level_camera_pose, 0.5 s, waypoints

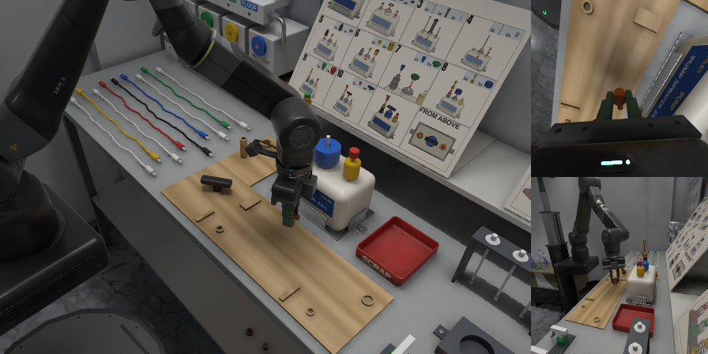R 59 659 654, 0 100 0, 38 0 92, 21. Base. Camera 1510, 1 65 76, 100 -1 0
R515665414500600500538500592021 B500500500

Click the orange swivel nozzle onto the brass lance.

R507638421500600500445500584015
